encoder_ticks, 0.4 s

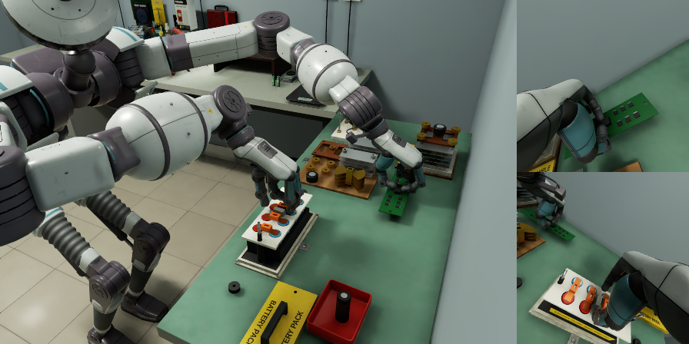R joints 138 36 -98 118 59 -82 89, 726 -17 110, 2 -1 -100, 100 -5 2, 27, tips 21 24 153, 22 89 154, 9 55 90. L joints 136 44 -110 85 64 -50 58, 955 260 28, 6 1 -100, -100 -5 -6, 3, tips 25 -41 133, 28 -72 135, 9 -56 79. Torso joints 267. Base. Camera 1040 -680 674, -40 74 -54, 89 45 -5
3622,2452,928,3392,2721,1113,3063,27,21,24,153,22,89,154,9,55,90,3594,2545,792,3012,2773,1480,2706,3,25,-41,133,28,-72,135,9,-56,79,267,0,0,2048

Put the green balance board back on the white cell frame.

3668,2492,955,3373,2783,1112,2991,23,21,28,153,22,89,154,8,55,92,3598,2544,794,3013,2775,1476,2705,0,26,-47,131,29,-65,131,9,-55,80,265,0,0,2048
